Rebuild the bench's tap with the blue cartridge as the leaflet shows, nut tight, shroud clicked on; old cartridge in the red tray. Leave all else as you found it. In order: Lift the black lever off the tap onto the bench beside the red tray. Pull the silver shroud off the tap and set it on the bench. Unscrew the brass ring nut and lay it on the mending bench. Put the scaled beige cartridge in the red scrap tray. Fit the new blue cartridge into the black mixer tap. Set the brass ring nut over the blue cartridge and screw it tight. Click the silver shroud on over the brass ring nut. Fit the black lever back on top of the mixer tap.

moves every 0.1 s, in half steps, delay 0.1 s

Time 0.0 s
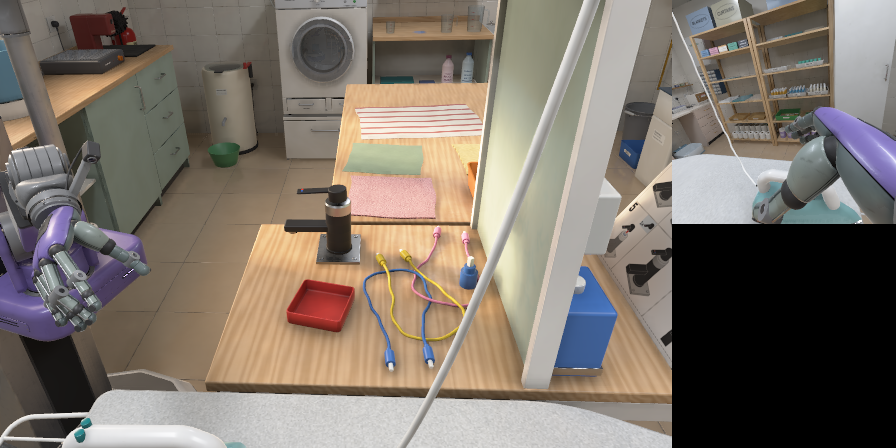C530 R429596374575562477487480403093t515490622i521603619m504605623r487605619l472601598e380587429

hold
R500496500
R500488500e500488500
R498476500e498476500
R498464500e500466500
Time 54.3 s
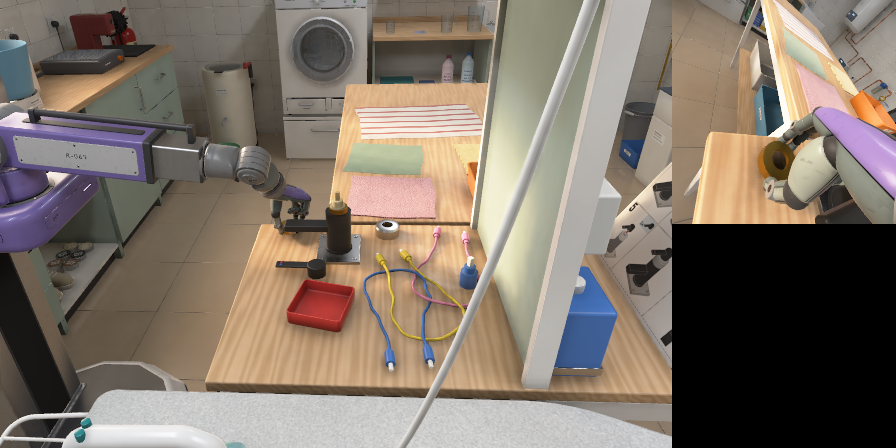C530 R466662521500600498561501579045t515517622i523577623m506576623r492529564l483531556e427607499

Rt500504500i500498500m500498500r500500499
R498500498500498500500t500499500i500501500m500501500r500500501
Rr499500500
Ri500501500m500501500r500500499
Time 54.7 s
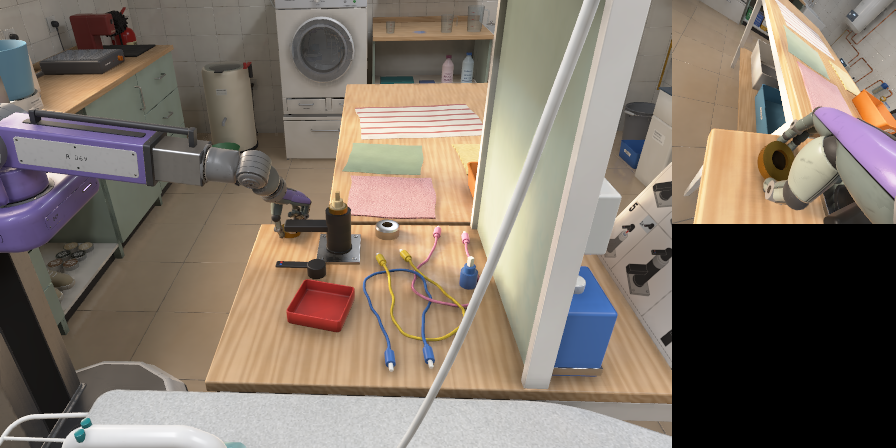C530 R467663521500600498561501579048t515515622i524578623m506578623r493529565l483531556e427609499

Rt500499500i500501500m500501500r500500499
Rt500497500i500503500m500503500
Rt500493500i500507500m500507500r500500503l500499503
Rt500495500i500506500r499499505l499500508
Rt500498500r499502509l499500506
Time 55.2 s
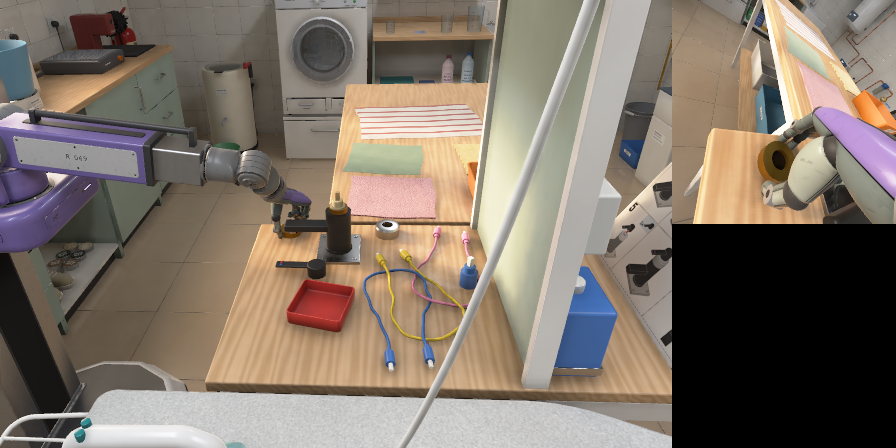C530 R466663521500600498561501579058t515510622i524583623m506583623r493528566l483530558e427609499

R498490500m501501500r499502507l499502510
R498474500r500501504
R500450498t500503500i500498500m501496500r499502505l500502507
R505422495500502500500t500506500i500494500m500493500
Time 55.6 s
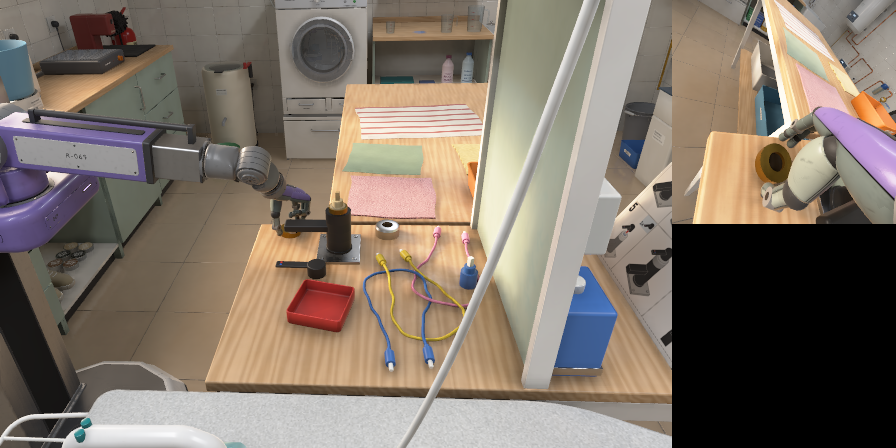C530 R466660521500600498561501580060t515510622i524585623m506585623r492530575l482532568e427607499

R514416488500506500500t500509500i500491500m500490500
R528428478502510500500t500510500i500490500m500494500
R546440467502516500500i500492500m500494500
R562442457502520500500t500505500i500497500
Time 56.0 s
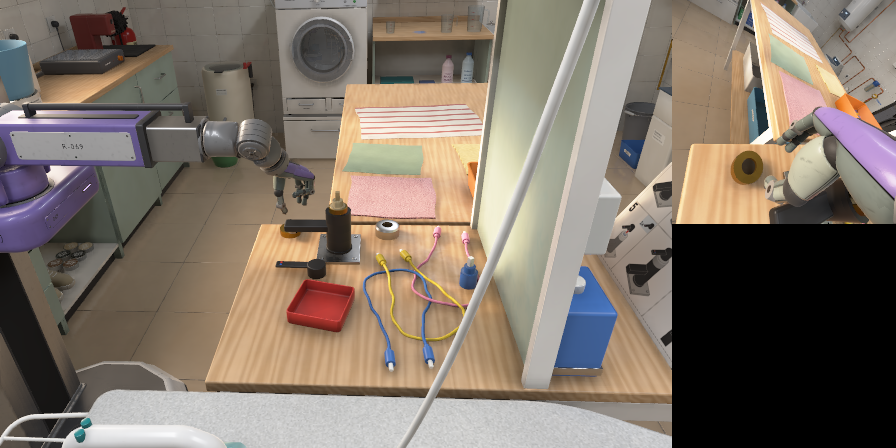C530 R471644518500600499565501576041t515519622i524575623m507576623r491532578l481532571e430595497

R573442451500524498500t500494500i500497500m500498500l501500500
R577442447500526498500t500499499i500496499m500496499r500499498l501500498
R573442449500526500500t499500500i500499500m500499500r500499500l501500500
R566448454500524500500t500504500
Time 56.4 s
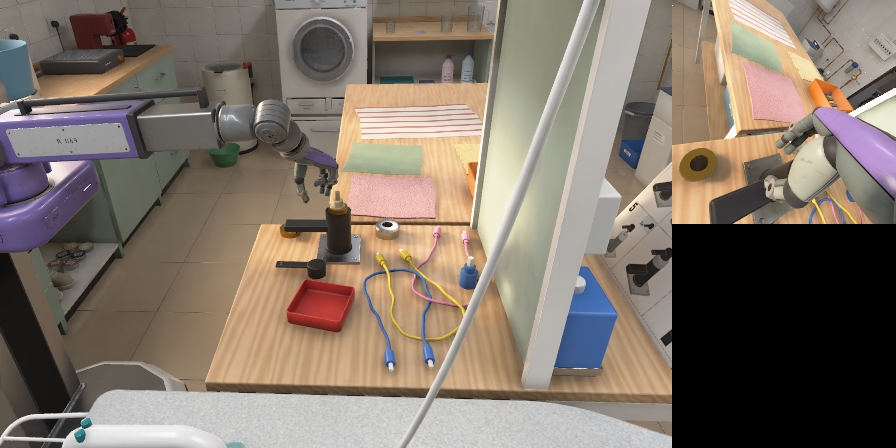C530 R486632508500600500577500564037t515519622i524570623m507571623r491531577l481532570e441585491

R553462462500520498500t500501500i500501500m499500500
R535482473500514498500t500502500i500501500m500501500
R518502487
R505518495r500500499
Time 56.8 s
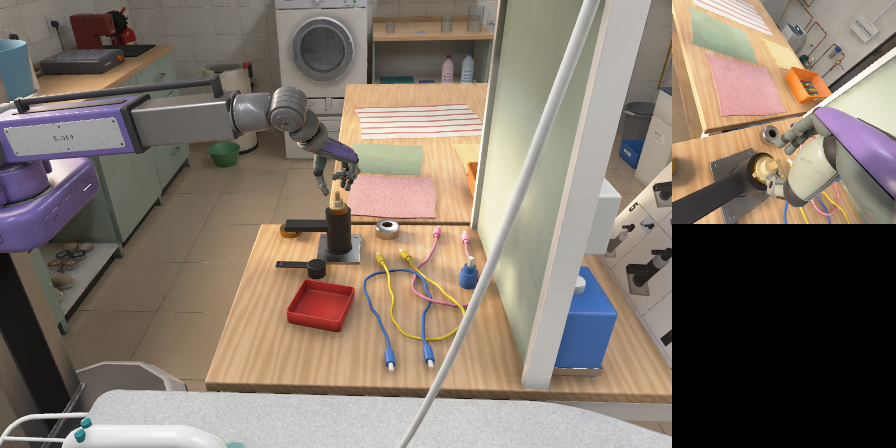C530 R497626501500600500585500553035t515522622i524572623m506572623r491531579l482532570e450578486

R498524498t500501500
R498526500
R498524500t500503500i500496500m500496500
R498516500t500505500i500494500m500495500
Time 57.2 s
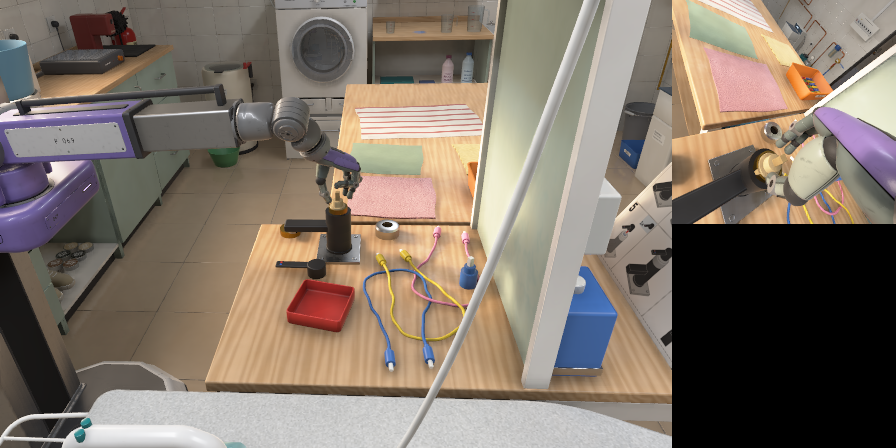C530 R497631500500600500585500553034t515523622i524572623m506572623r491531578l482532570e451582486

R498506500i500494500m500495500
Rt500504500i500494500m500495500
Rt500504500i500494500m500495500
Rt500504500i500494499m500495500
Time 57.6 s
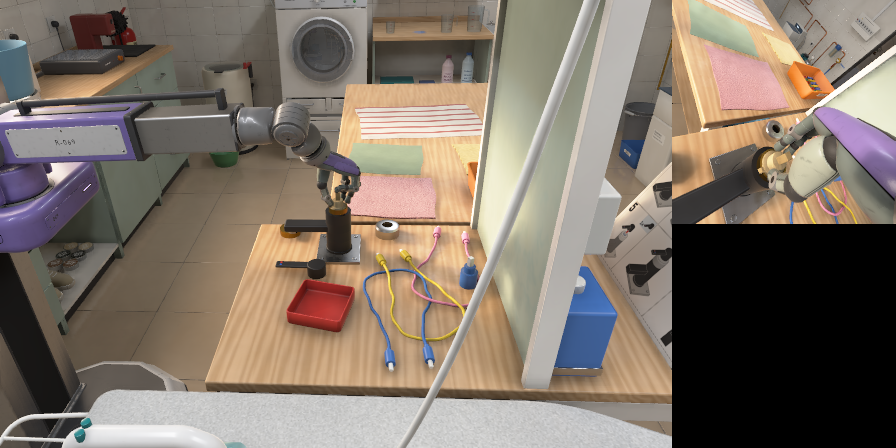C530 R497633501500600500585500553022t515528622i524565623m506566623r491531578l482532570e451585486

Rt500499500i500495499m500495500
Ri499500500m500495500
Rt500503499m500499499
Rt501509498i499499500m500499499r500500498l501500499
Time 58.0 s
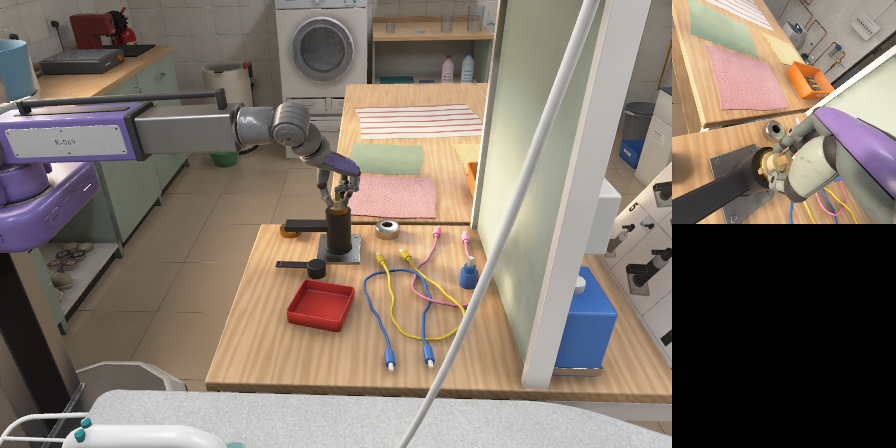C530 R497633501500600500585500553020t515526622i524562623m506561623r491531578l482532570e451584486

Rt501510498r500499496l502499496
Rt500507499m500497499
R498494498i500497499r500499496l502499496
R498486500t500506498r500499496l501499496
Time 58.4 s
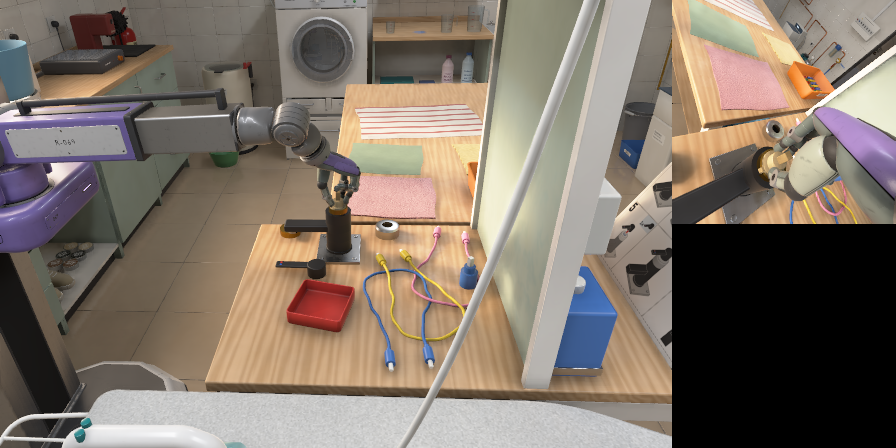C530 R497633501500600500585500553018t515529622i523563623m507562623r491530575l483531567e451585486

R498472500r500499496
R498462500r500499496l501500498
R498458498r500499496l501501498
R496460497
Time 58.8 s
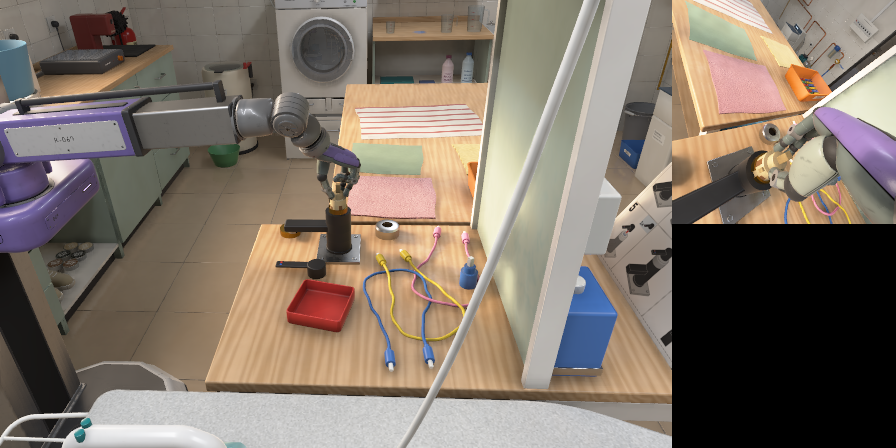C530 R497627501500600500585500553018t515530622i524563623m507562623r491529571l483530563e451581486

R498468500
R498480500r500500497
R498490500
hold
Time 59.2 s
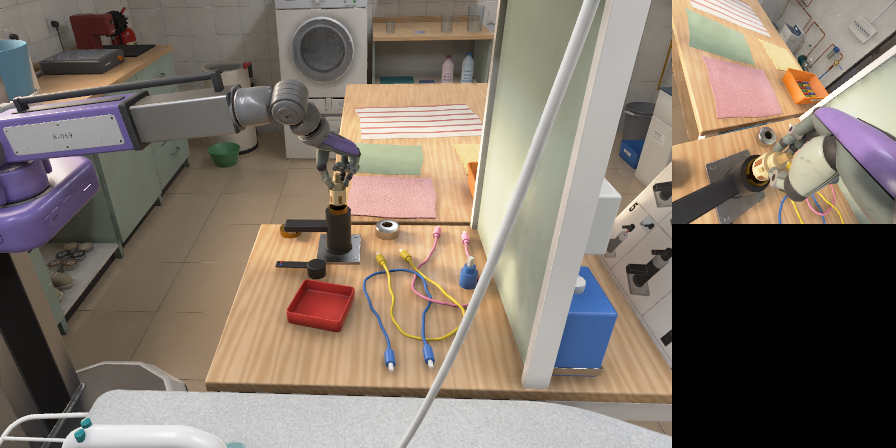C530 R497622501500600500585500553018t515530622i524563623m507562623r492529569l483531561e451575486

hold
R497484495
R496474487
R492484472
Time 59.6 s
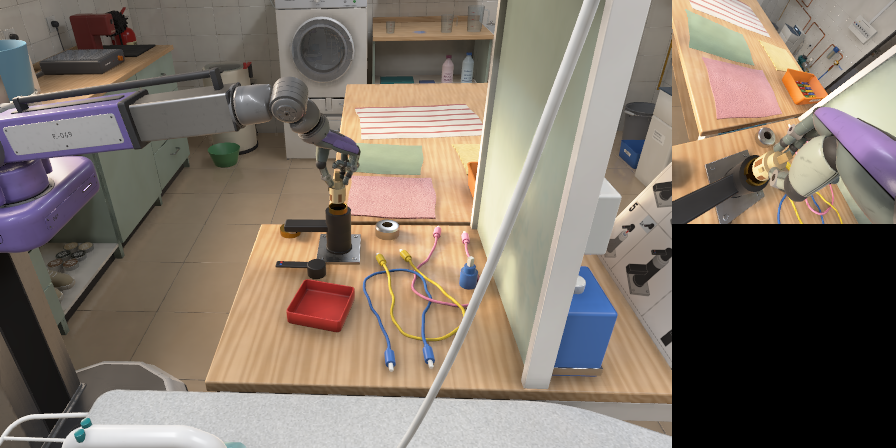C530 R497620500500600500585500553018t515530622i524563623m507562623r492529569l483531561e451574486

R489506456
R486522433
R483528418500500498500
R480530408
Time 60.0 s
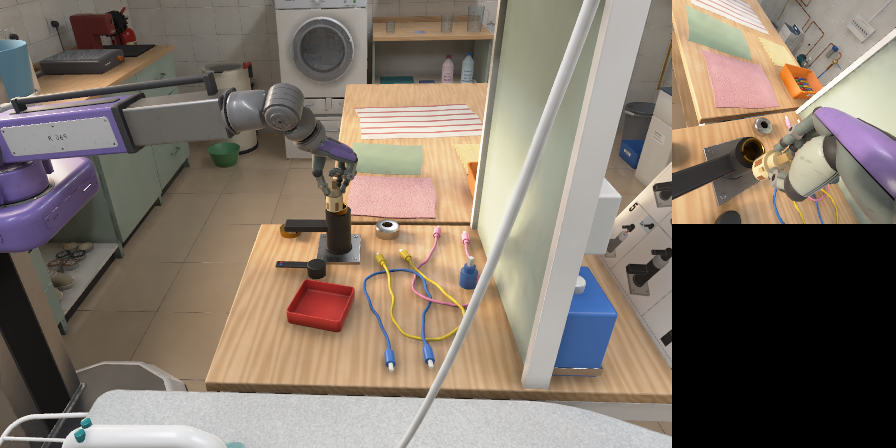C530 R495622489500600500585500553018t515530622i524563623m507562623r492529569l483531561e449575478

R481530404
R481532404
R481530406t501506498m499496498
R481532406498502498500i499496499r500500497
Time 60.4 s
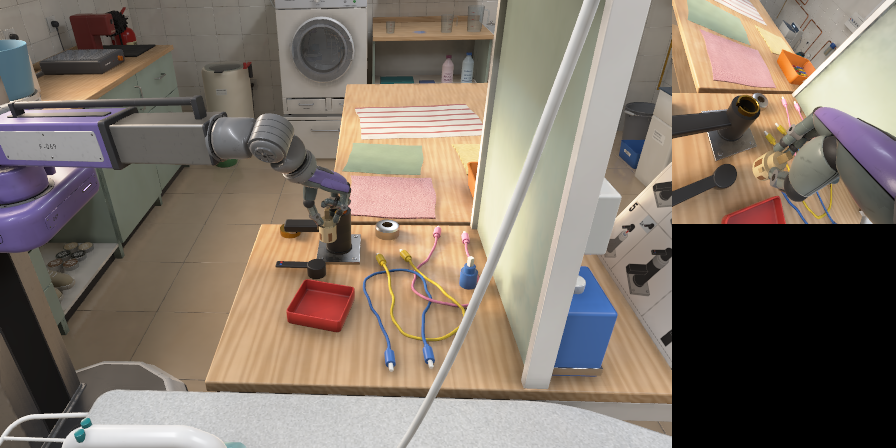C530 R491629469501600500585499553018t515530622i524563623m507562623r492529569l483531561e446581462

R480530408
R483526416t501506499i499497500
R486522433
R489516452
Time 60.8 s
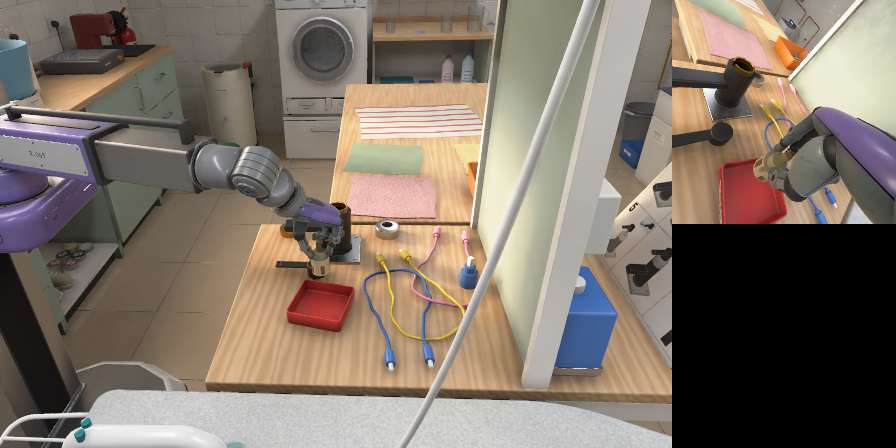C530 R488636451502600500585498553018t516529622i523563623m506561622r492529568l483531560e443587446

R493508470
R496502487
hold
hold
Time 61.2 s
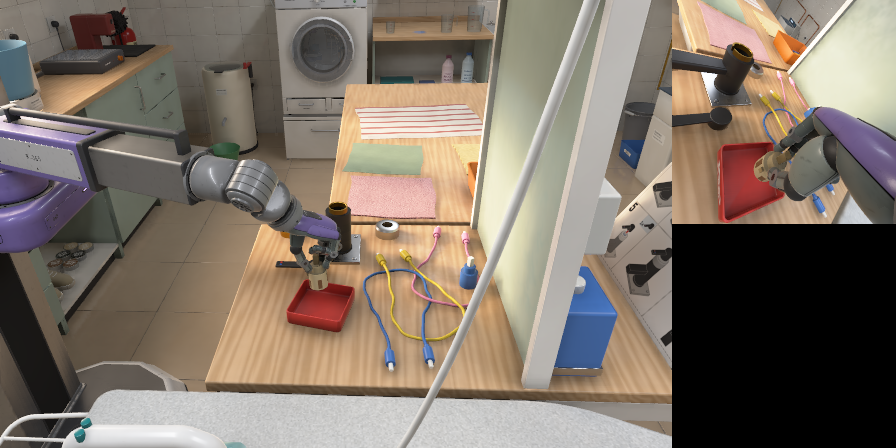C530 R487638446502600500585498553018t516529622i523563623m506561622r492529568l483531560e442589439

hold
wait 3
R500498502t499507498m500498499r500501498
hold
hold
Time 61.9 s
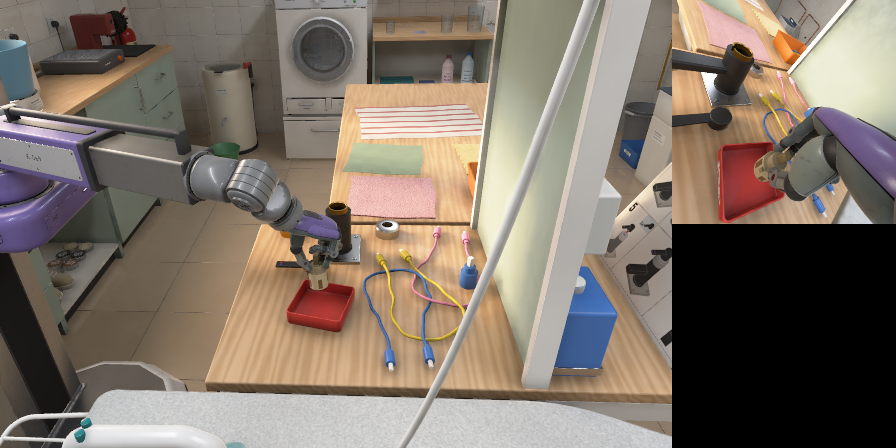C530 R487638446502600500585499553018t515529622i523563623m506561622r492529568l483531560e442589440

hold
R502522498504498503500
R507546497505498505500
R509564497507500505500
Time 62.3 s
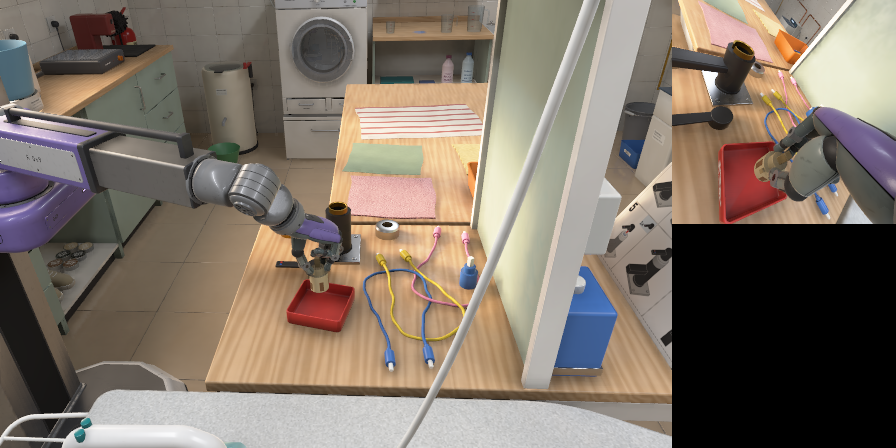C530 R488641446501600501585499553018t514529622i523563623m506562623r492530568l483531560e443590439

R506564499505500505500
R502546500504500503500
R500524500t501505498l501500500
R498506500500500500500t500502500i500499500m500499500r500500499l501500500
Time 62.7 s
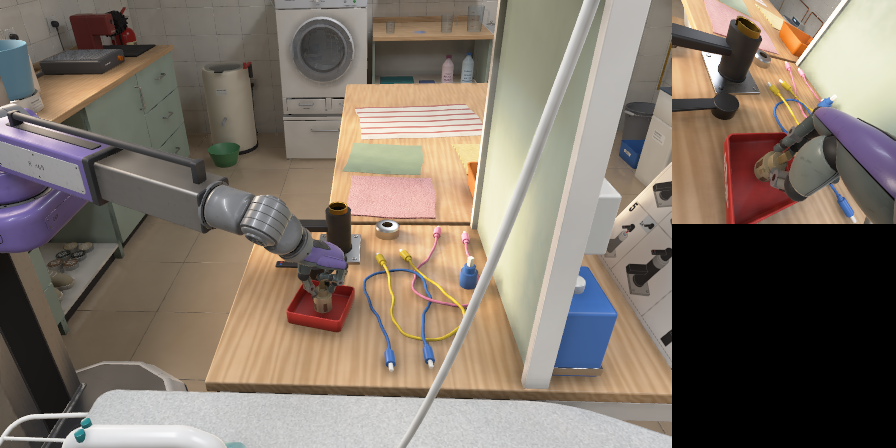C530 R489653446498600505585499553018t514529622i523563623m506562623r492530568l483531560e446601437

Rt500499500i500501500m500501500r500500501l500500501
R498498500500498500500r500500501l500500501
Rt500499500i500501500m500501500r500500499
Rt500499500i500501500m500501500r500500499
Rt500497500i500504500m500503500
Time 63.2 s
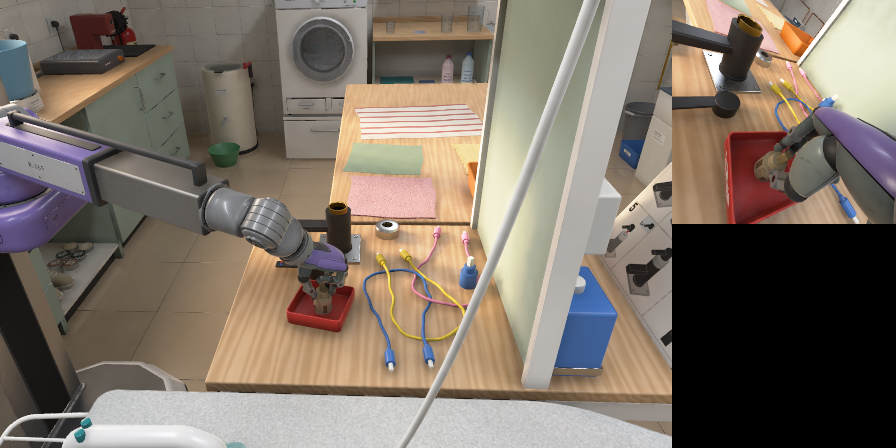C530 R489653446497600505584500554021t514528622i523564623m506563623r492530569l483531560e446602437

Rt500494500i500508500m500508500r500500502l500500502
Rt501495500r499500503
Rt501498500m500506500r499502505l500499506
Rr499502505l500500505
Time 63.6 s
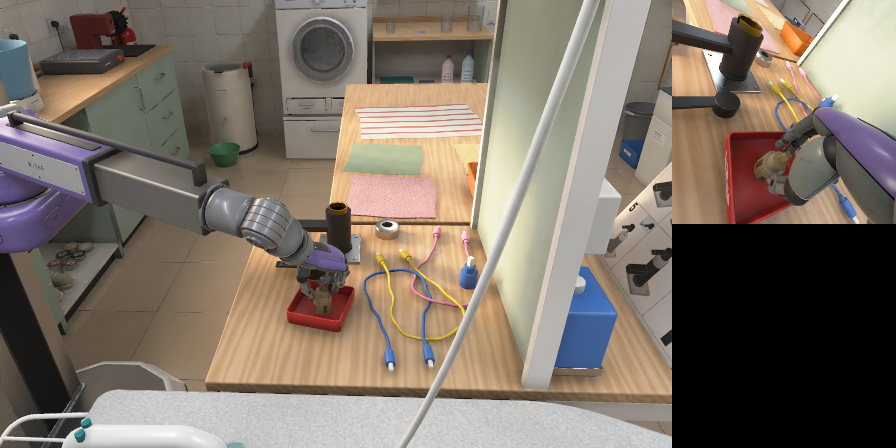C530 R489653446497600505584500554033t515523622i523571623m506570623r492530571l483531562e446602437

R500484502r500501503l500500505
R500458502r500500502
R502450502500506500500r500500502l500501503
R505464505500512500500r500500502
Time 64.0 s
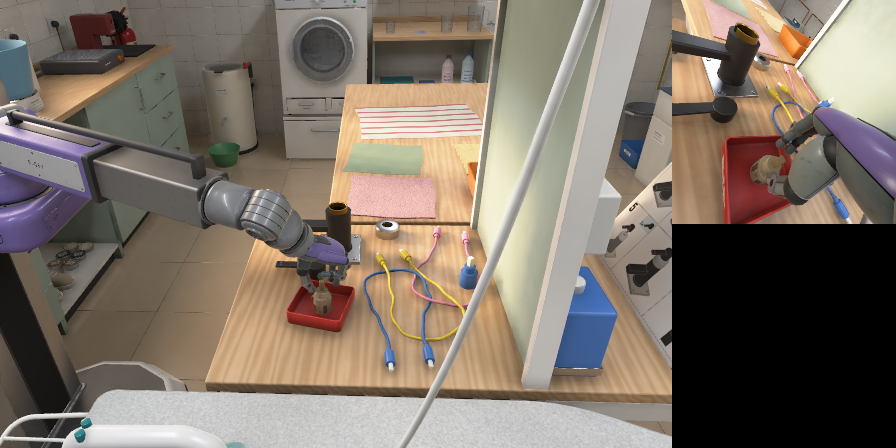C530 R489648446498600505584500554034t515523622i523572623m506572623r491531576l483531567e446599437

R513478510498520500500l500501502
R518482515498528500500l500501502
R521482520498534500500
R523482522498536500500
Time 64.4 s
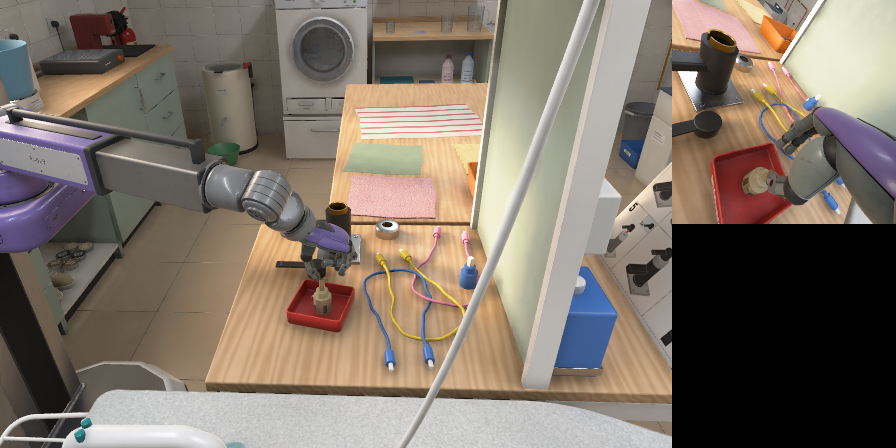C530 R492644448498600504592500539034t515523622i523572623m506572623r491531578l482532569e446594441

R525480520498538500500
R527480521498540500500
R525480520498540500500
R525480522498538500500
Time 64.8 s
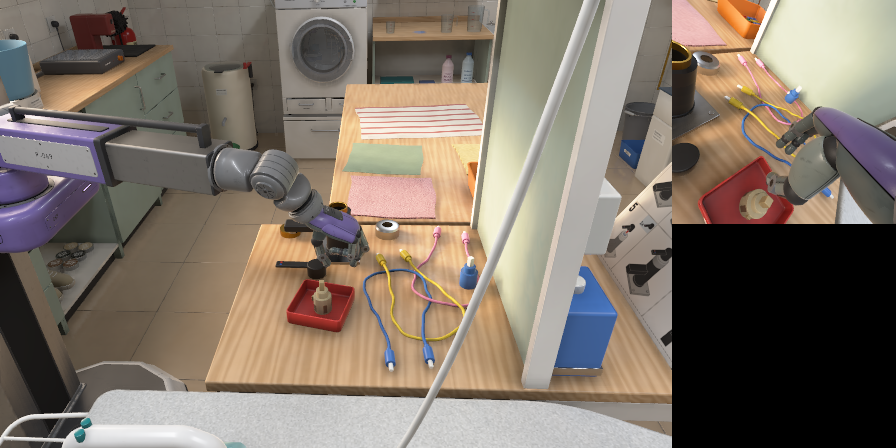C530 R498640452499600504599501511034t515523622i523572623m506572623r491531578l482532570e448591451

R525480522498538500500
R525480522498540500500
R525480522496540497500
R525480520496538499500
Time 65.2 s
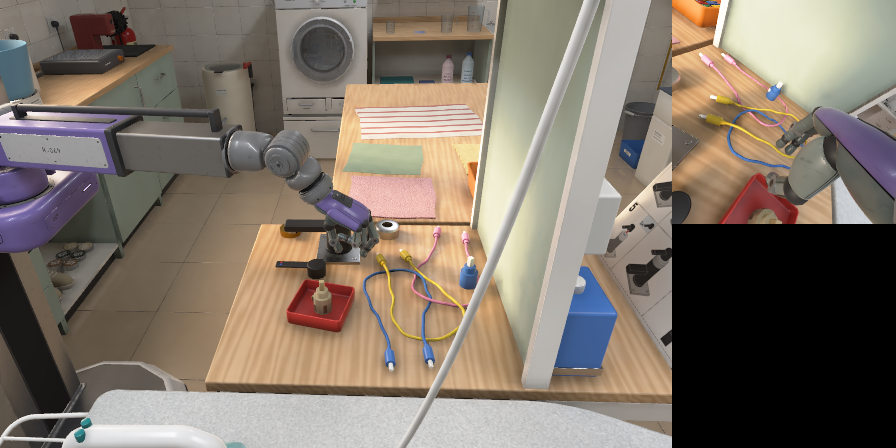C530 R504636457499600503598501482034t515523622i523572623m506572623r491531578l482532570e452587462

R525480520498538500500
R527482521498538500500
R525482520498540500500
R525480522498538500500
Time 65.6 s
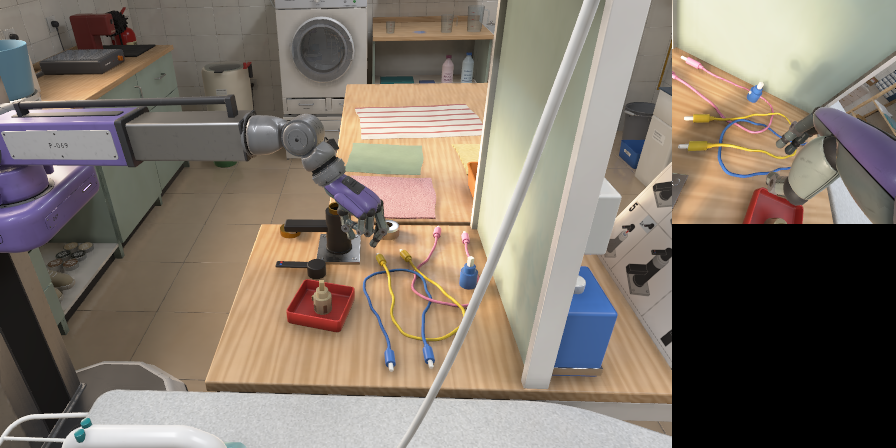C530 R510633461500600501590501456034t515523622i523572623m506572623r491531578l482532570e458584473

R523480520498536500500
R522482518498534500500
R518486515498526500500
R511490508498518500500
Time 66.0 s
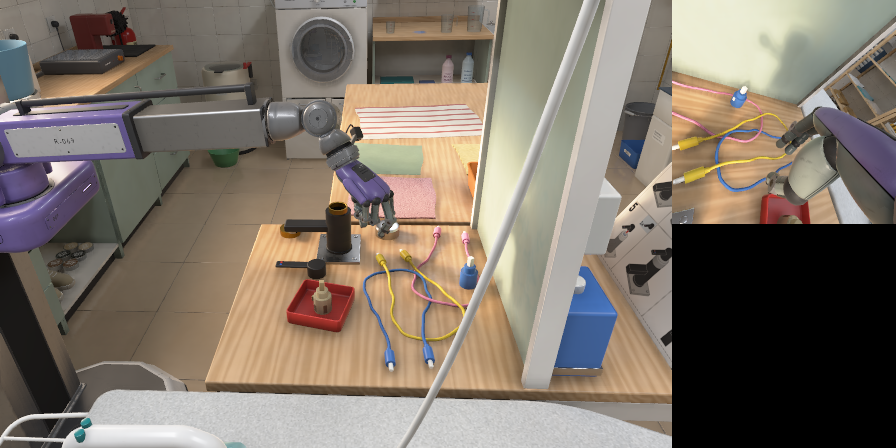C530 R515629465500600500575500434034t515523622i523572623m506572623r491531578l482532570e466581483

R503494505
hold
R498498500500500500500
hold
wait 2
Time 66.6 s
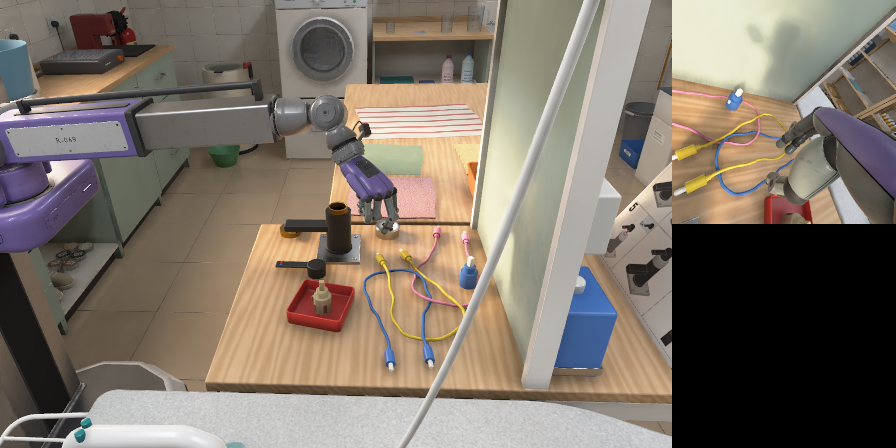C530 R516628466500600500571499430034t515523622i523572623m506572623r491531578l482532570e469580486

hold
R496498497
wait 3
B503500501
B512500501
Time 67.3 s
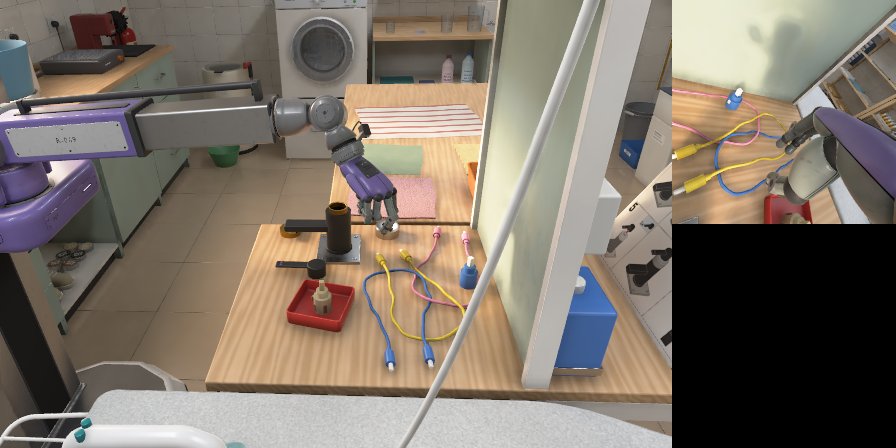C530 R516629466500600500572499430034t515523622i523572623m506572623r491531578l482532570e469581486

B525501500
B536501500
B544501500
B548501500
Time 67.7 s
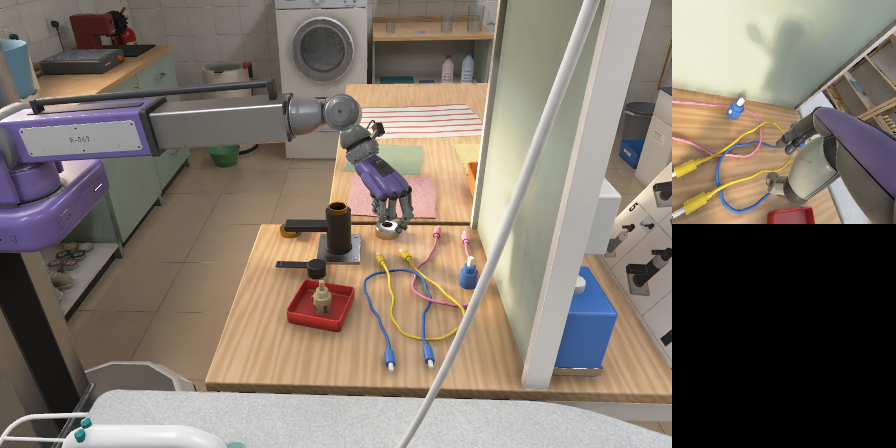C530 R526628466501600500572499430034t515523622i523572623m506572623r491531578l482532570e478581486

B548501501
B544501501
B536501500
B524501500
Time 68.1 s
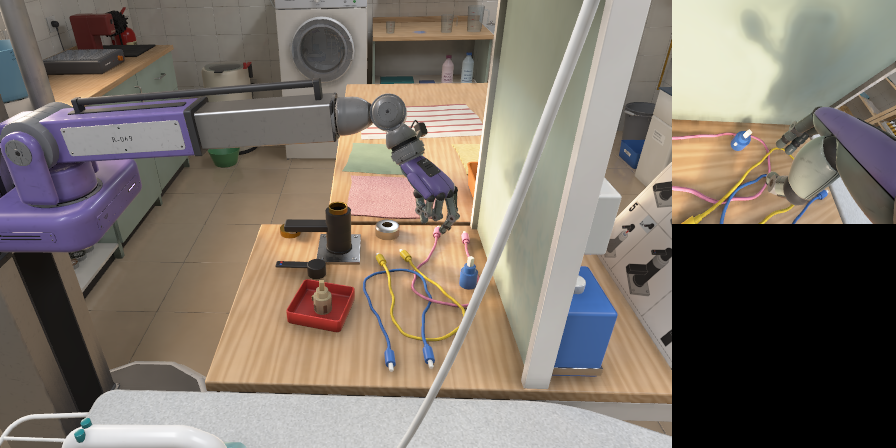C530 R547629466500600500572500430034t515523622i523572623m506572623r491531578l482532570e499581486

B512500500
hold
hold
hold
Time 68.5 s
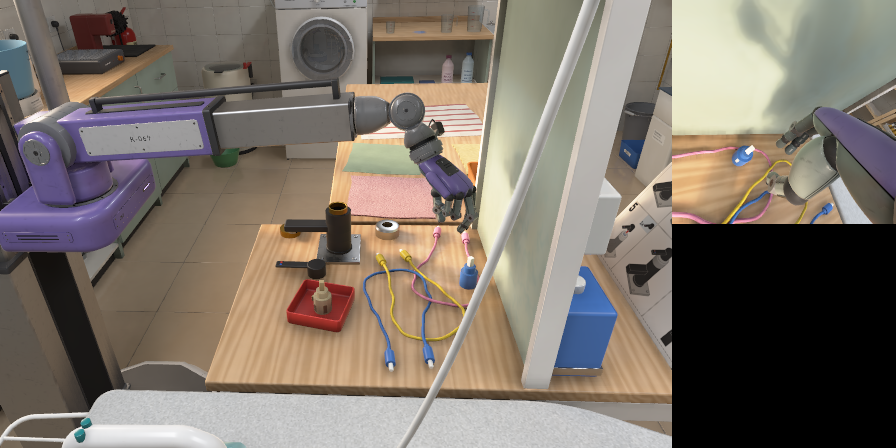C530 R553628466500600500572499430034t515523622i523572623m506572623r491531578l482532570e505580486

hold
R509508497
R519518497
R537534494500502500500
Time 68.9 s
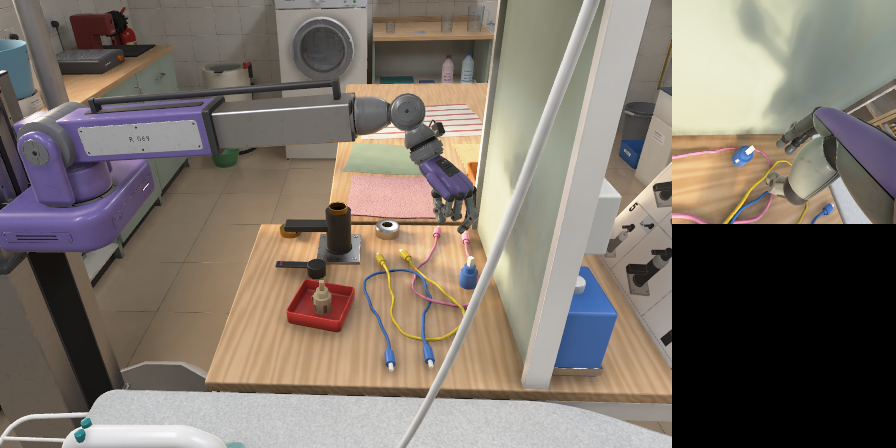C530 R554629466500600500572500430034t515523622i523572623m506572623r491531578l482532570e506581486

R550546494
R543540495
R529526497502502500500
R513510496
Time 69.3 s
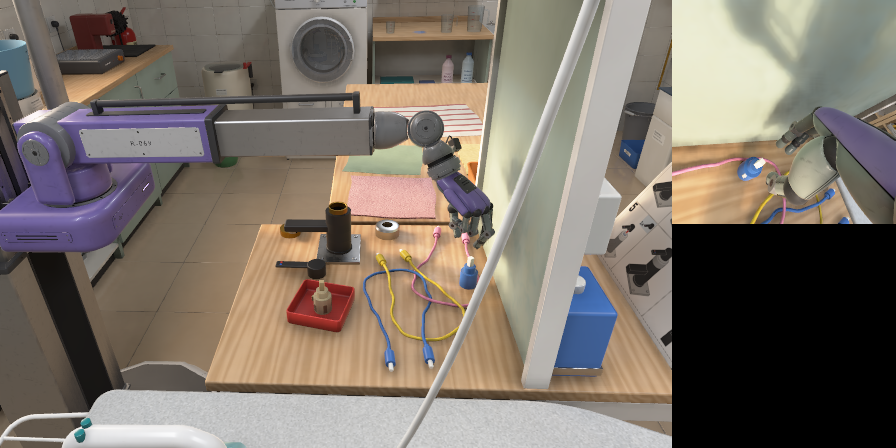C530 R563638465500600500571500430034t515523622i523572623m506572623r491531578l482532570e516588485

hold
hold
R498498500
hold
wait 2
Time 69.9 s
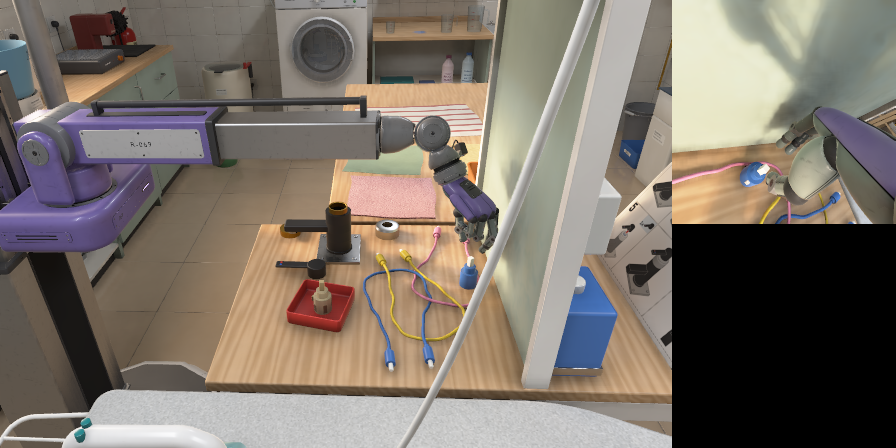C530 R565639464500600500571501429034t515523622i523572623m506572623r491531578l482532570e518590484

R498498498
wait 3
R498510500
R498524500498500500500
R496538499
R496544499
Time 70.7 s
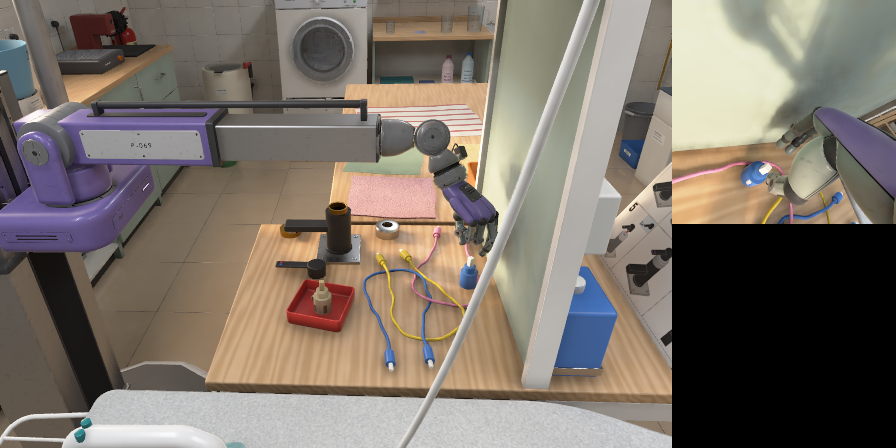C530 R565642464500600500571500429034t515523622i523572623m506572623r491531578l482532570e518592484

R498546500500500498500
R498542500t500502500i500497500m500499500
R498530500t500505500i500494500m500495500
R498518498t500505500
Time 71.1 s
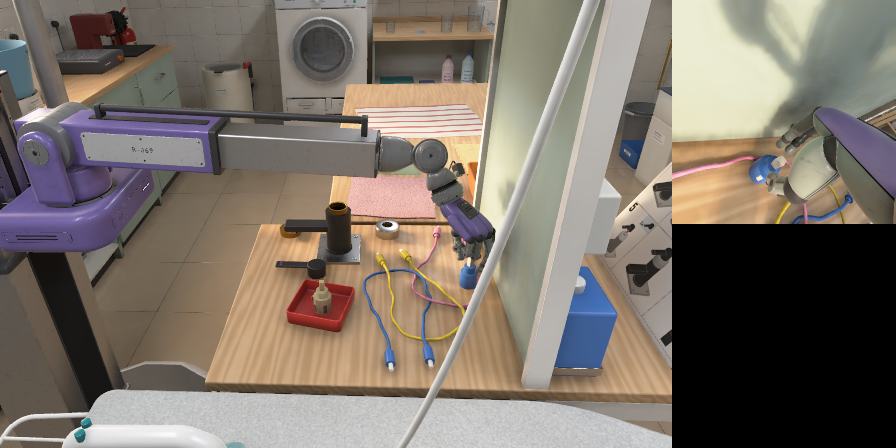C530 R565652464500600500571500429033t515523622i523571623m506572623r491531578l482532570e517601485

R498506498t500505500i500494500m500495500
Rt500504500i500494499m500495500
R498498500t500504500i500494499m500495500
Rt500499500i500495499m500495500
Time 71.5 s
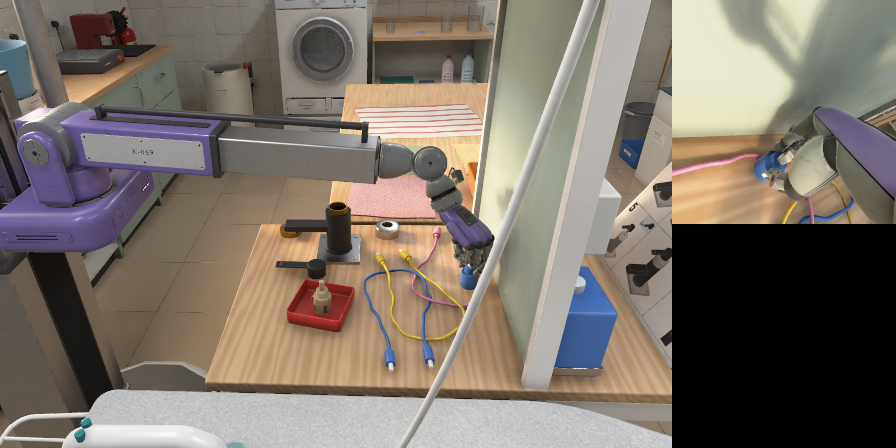C530 R565654464500600500571499429021t515529622i523564623m506566623r491531578l482532570e517603484

Ri500501500m500495500
Rt500504499i500501500m501500500
Rt501511497i499500500m500499499r500499497l500500499
Ri500498500r500499496l501499496
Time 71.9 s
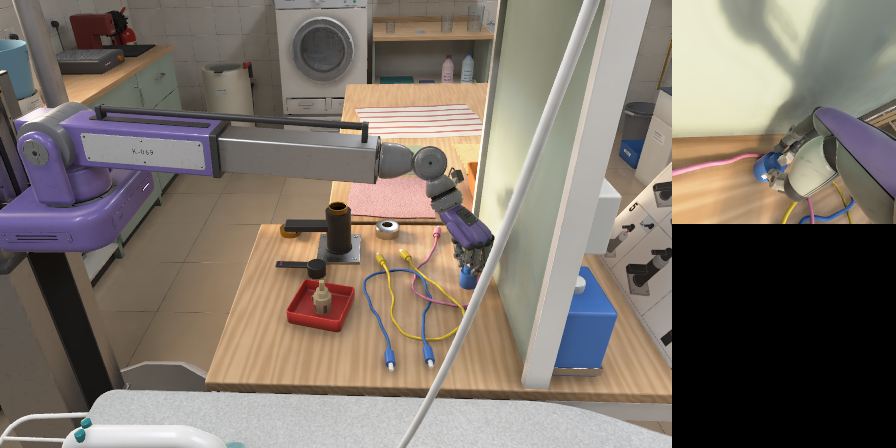C530 R565654464500600500571499429020t515528622i524563623m506562623r491531578l482532570e517603485

Rt500506499r500499496
R496488499t500505499i500496499m500496498r500499496l501499496
R496468499i499496499r500499496l501500497
R493458505500496500500i499497499r500499496l501500497
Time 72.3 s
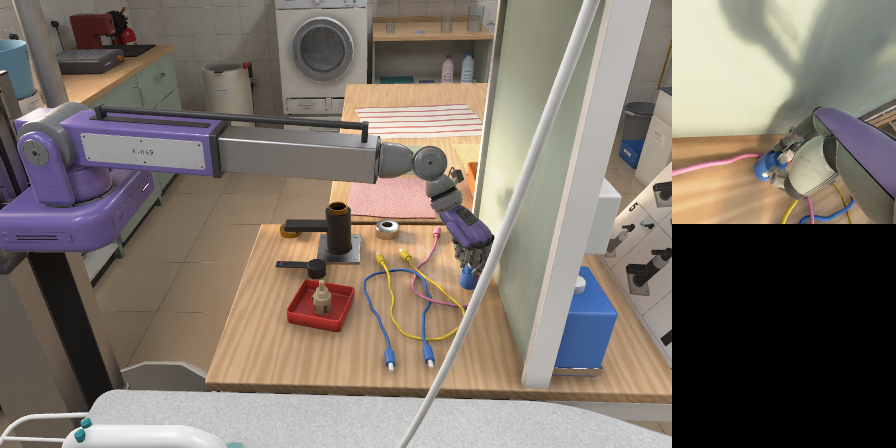C530 R565654464500600500571499429018t515531622i524563623m506564623r492530575l483531566e517602485

R486466510500490500500m500497499r500499496l501500497
R477472519500482500500
R467468527500474500500r500500496
R458462536500468500500
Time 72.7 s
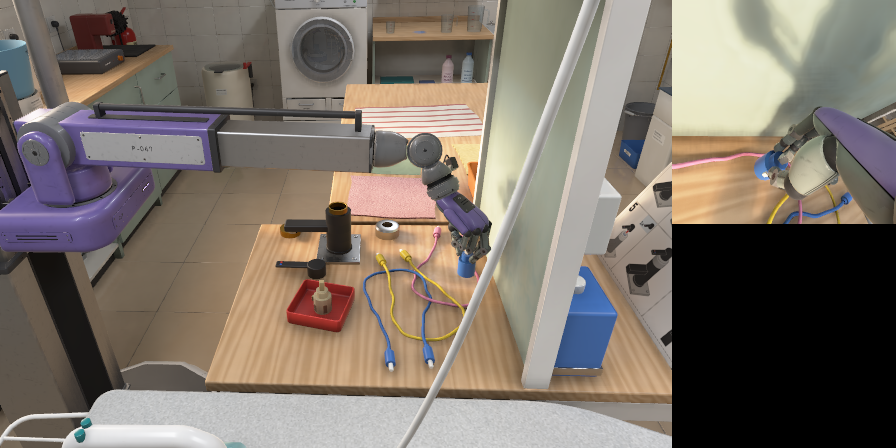C530 R562647466500600499575499434018t515530622i524563623m506563623r492529570l483531562e514596485

R455458539500466500500t501507498
R453456541502464500500t501508498m500496499r500500497l500500499
R453456541502464500500t501509497i499496499r500500496
R451456541500464500500m500495498l501500498
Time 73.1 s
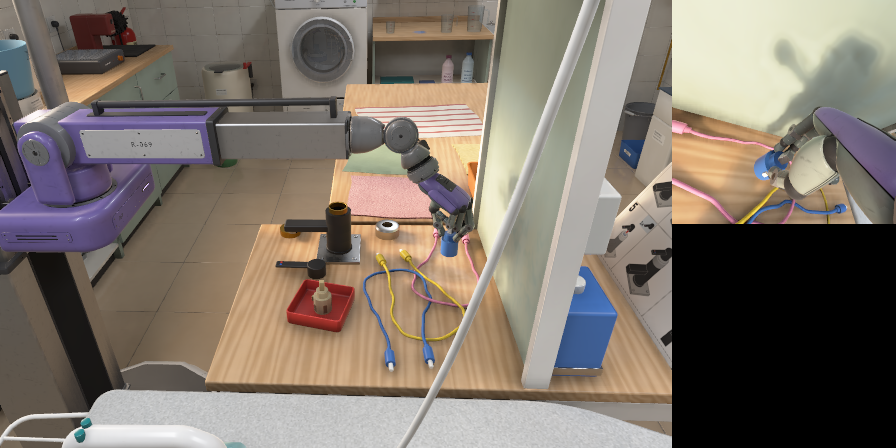C530 R554639475501600499589499454018t515531622i524563623m506563623r492529569l483531561e502589487

R453454541500462500500r500500496l501500498
R453456541502462500500
R453456541502464502500
R453456541502464502500
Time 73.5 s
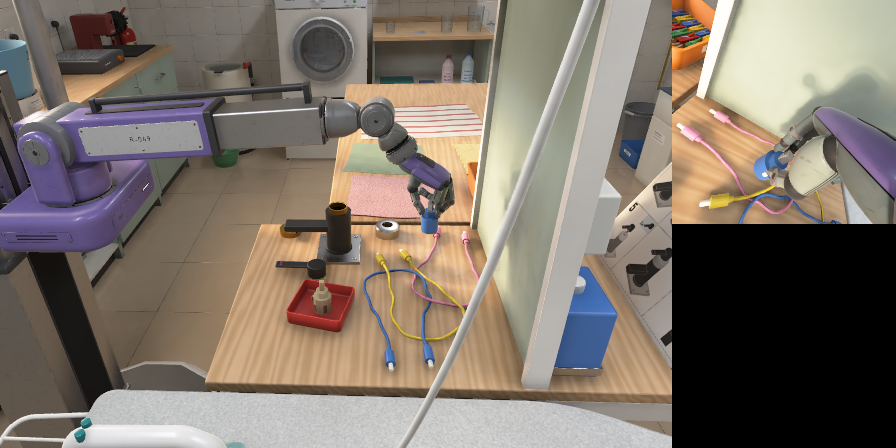C530 R544630484501600499598499480017t515531622i523563623m506563623r492529565l483531558e491582489

R453456541502462500500
R456458537502466500500
R460464534502470500500
R469472528502476500500
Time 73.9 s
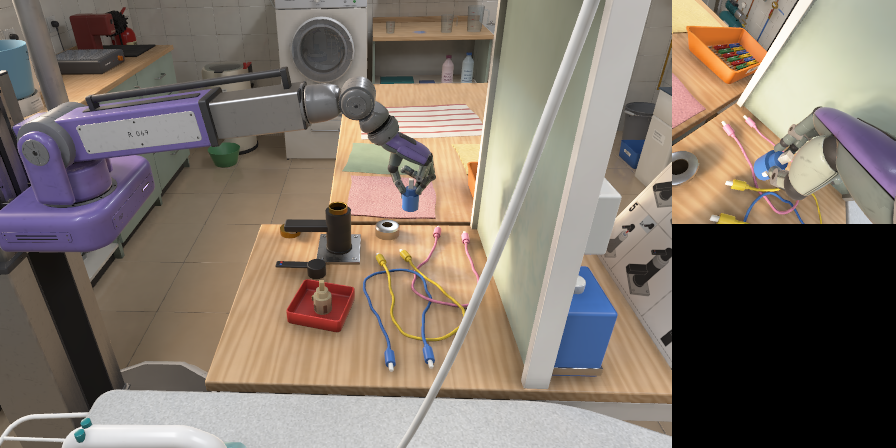C530 R535621492501600499600499506017t515531622i523563623m506563623r492529565l483531557e482575490

R479482517502484502500
R489488508500492502500
Rt500505499i500497500m500497499
Rl501500502
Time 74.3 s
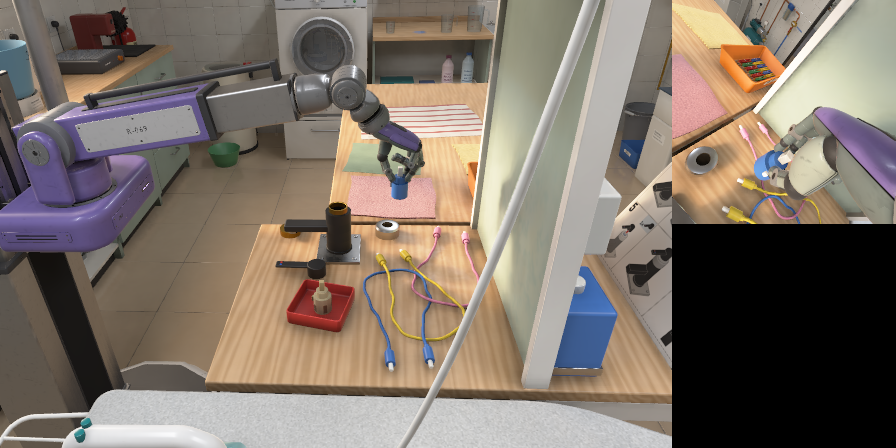C530 R530617497501600499598500518017t515531622i523563623m506563623r492529565l483531557e479571491

R498498498502500500500r499501500
Rt500506498l500500503
hold
hold
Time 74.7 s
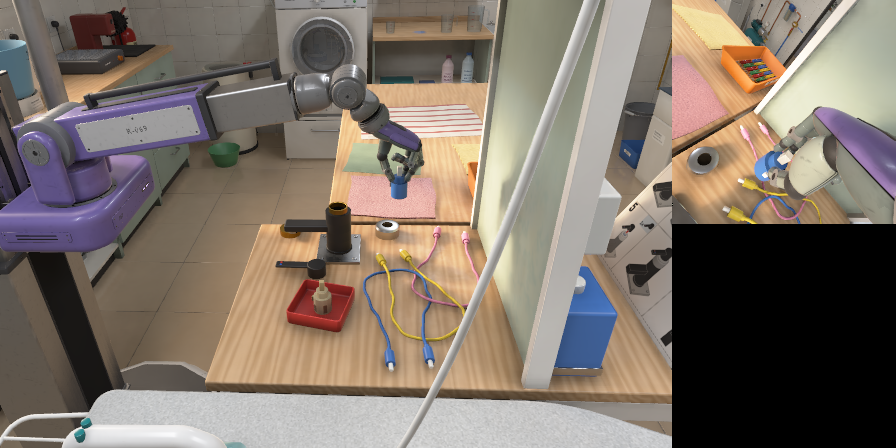C530 R530617497500600500598500519018t515530622i524563623m506563623r492529566l483531558e479571491

Ri500498499r500500499 B492500500
B478501500
B463503499
B453503499
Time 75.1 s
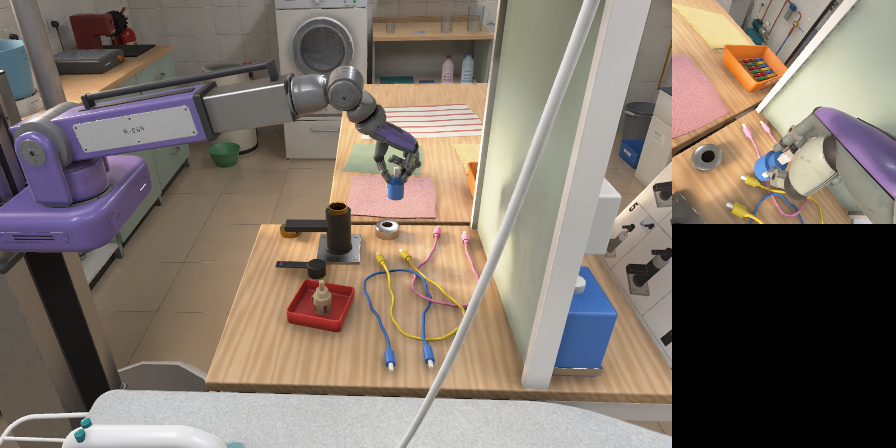C530 R526618497500600500598500519018t515530622i524563623m506563623r492530566l482531559e474571491

B447503499
B445503499
B450503499
B458503499
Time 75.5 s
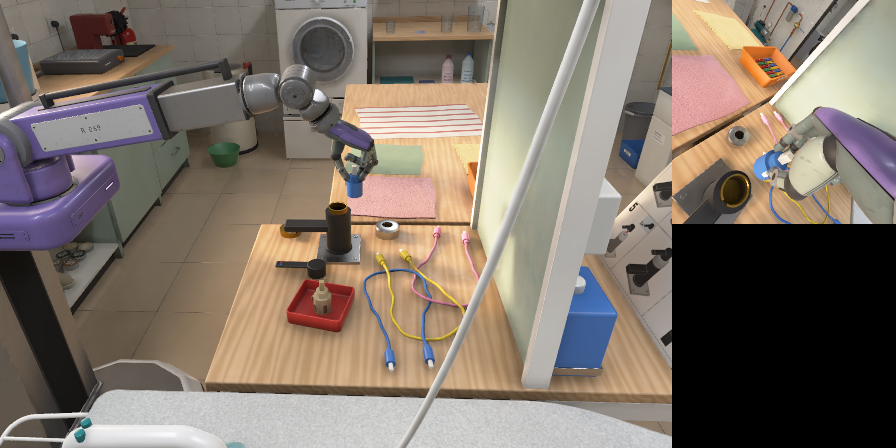C530 R503617499500600500598500518018t515530622i524563622m506563623r492530566l482530559e452571493

B470502499
B486501500
hold
hold
